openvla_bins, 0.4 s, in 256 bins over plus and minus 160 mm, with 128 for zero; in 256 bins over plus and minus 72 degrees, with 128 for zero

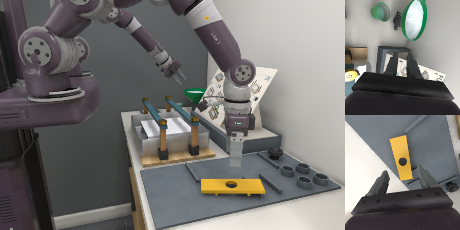R 165 108 603, 1 96 29, 15 -29 95, 76. L 49 -189 1211, 61 60 53, 68 -73 5, 26. Base. Camera 406, -1 -96 -30

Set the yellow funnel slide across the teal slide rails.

129 142 131 129 127 128 206 130 126 141 66 91 102 71 128 128 128
